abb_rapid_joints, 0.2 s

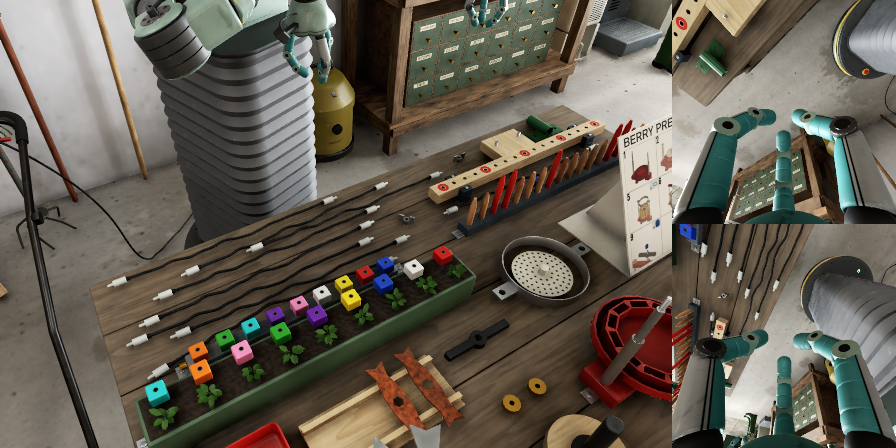R joints 96 31 -70 117 -123 130 63, 410 -98 328, 2 8 -100, -93 37 1, 31, tips 0 -29 145, 18 10 144, -18 11 144. L joints 119 60 -117 84 -111 109 -134, 503 447 290, 0 0 -100, -50 -87 0, 22, tips 0 19 146, 16 -10 146, -16 -10 146. Torso joints 368. Base. Camera 1046 -781 802, -46 54 -70, 76 65 0
T_ROB_R: MoveAbsJ [95.6,30.8,-70.3,116.7,-123.4,129.7,63.4], vmax, fine, tool0;
T_ROB_R: g_MoveTo 30.7;
T_ROB_R: Set_thumb [0.0,-28.9,145.3];
T_ROB_R: Set_index [17.7,10.5,144.4];
T_ROB_R: Set_middle [-17.7,10.5,144.4];
T_ROB_L: MoveAbsJ [119.3,59.5,-117.4,84.0,-110.9,109.3,-134.0], vmax, fine, tool0;
T_ROB_L: g_MoveTo 22.0;
T_ROB_L: Set_thumb [0.0,19.0,146.4];
T_ROB_L: Set_index [16.2,-9.8,146.1];
T_ROB_L: Set_middle [-16.2,-9.9,146.1];
Set_torso [368.0];
Set_base [0.0,0.0,0.0];

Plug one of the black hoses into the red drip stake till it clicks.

T_ROB_R: MoveAbsJ [95.6,30.7,-70.5,116.3,-123.5,129.6,63.1], vmax, fine, tool0;
T_ROB_R: g_MoveTo 15.9;
T_ROB_R: Set_thumb [0.0,-17.9,142.3];
T_ROB_R: Set_index [7.7,4.5,139.4];
T_ROB_R: Set_middle [-7.7,4.5,139.4];
T_ROB_L: MoveAbsJ [119.0,59.3,-117.4,83.4,-110.7,109.1,-134.3], vmax, fine, tool0;
T_ROB_L: Set_index [15.6,-9.5,146.0];
T_ROB_L: Set_middle [-15.7,-9.5,146.0];
Set_base [4.0,2.3,-0.5];
